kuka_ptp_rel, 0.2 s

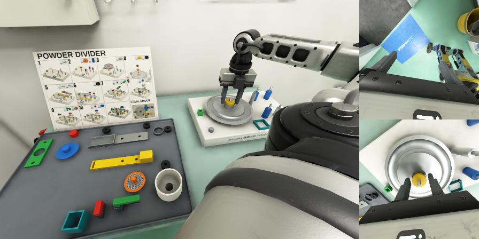R joints 79 108 -79 106 -87 90 -131, 268 -540 106, 0 0 -100, -77 -64 0, 45. L joints 73 117 -54 128 -71 101 -165, 215 440 197, 0 0 -100, 0 -100 0, 110. Torso joints 443. Base. Head -47 42. Camera 97 -61 423, 51 -55 -67, -73 -68 0

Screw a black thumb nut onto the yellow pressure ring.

R: PTP_REL {A1 0.40, A2 -0.08, A3 2.16, A4 -0.17, A5 0.54, A6 2.48, A7 0.04}
